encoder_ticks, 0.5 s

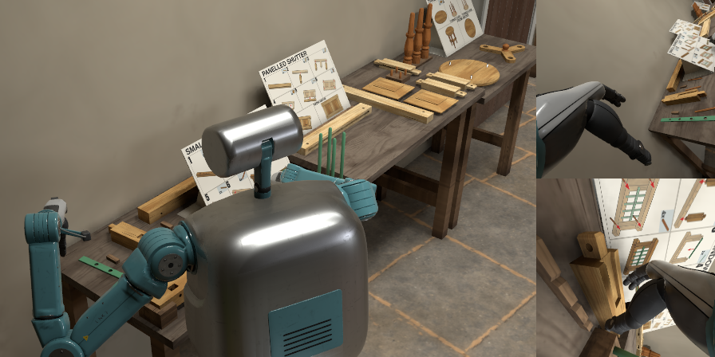R joints 61 35 -60 59 12 -41 4, 703 -403 55, 30 -64 -71, 90 43 0, 73, tips 15 3 125, 21 91 126, 4 91 125. L joints 2 48 63 138 85 -92 2, 360 405 351, 41 -10 -91, -88 23 -42, 96, tips 15 12 123, 21 -106 124, 4 -106 125. Torso joints 271. Base. Camera -1162 591 1387, 77 -37 -52, -44 -90 0
2740,2450,1364,2723,2190,1584,2096,73,15,3,125,21,91,126,4,91,125,2070,2589,2761,3624,3015,1007,2074,96,15,12,123,21,-106,124,4,-106,125,271,0,0,2048

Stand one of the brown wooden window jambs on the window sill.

2736,2406,1363,2601,2173,1672,2095,73,15,2,125,21,91,126,4,91,125,2070,2590,2758,3624,3014,1008,2075,96,15,12,123,21,-106,124,4,-106,125,271,0,0,2048
